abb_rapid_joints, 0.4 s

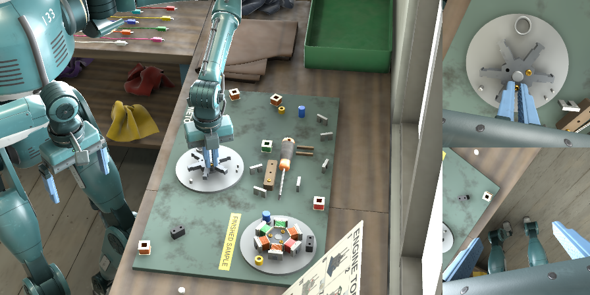R joints 101 31 -93 108 -80 90 -103, 408 -84 256, 0 0 -100, 0 -100 0, 110. L joints 90 61 -119 115 77 -64 -151, 377 279 56, 0 0 -100, 47 88 0, 7. Torso joints 392. Base. Camera 1441 -524 1301, -58 46 -67, 65 76 -5
T_ROB_R: MoveAbsJ [101.2,31.0,-92.6,108.1,-79.9,90.1,-103.1], vmax, fine, tool0;
T_ROB_R: g_MoveTo 110.0;
T_ROB_L: MoveAbsJ [90.4,61.4,-119.0,115.3,77.0,-64.2,-151.5], vmax, fine, tool0;
T_ROB_L: g_MoveTo 7.4;
Set_torso [392.4];
Set_base [0.0,0.0,0.0];

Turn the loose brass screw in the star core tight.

T_ROB_L: MoveAbsJ [90.6,61.3,-119.2,115.3,77.1,-64.1,-164.7], vmax, fine, tool0;
T_ROB_L: g_MoveTo 0.0;
